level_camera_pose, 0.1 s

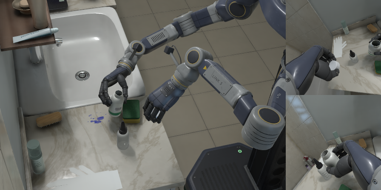R -65 1213 1119, 19 36 -91, -94 -20 -28, 38, tips 15 18 124, 21 70 125, 4 71 125, -12 70 122, -28 67 109. L 68 1128 996, -13 99 8, 79 5 61, 27, tips 15 -27 124, 21 -68 125, 4 -69 126, -12 -64 121, -28 -65 109. Camera 1345, 2 73 69, 100 -3 0
R484803530519536409406480472038t500500500i500500500m500500500r500500500l500500500 L517782499487599508579505561027t500500500i500500500m500500500r500500500l500500500

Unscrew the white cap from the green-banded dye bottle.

R481805527520535409405485473023t501533490i499482495m500489496r500496499 L519789495491599507588505548012t500481494i499511497m501509497
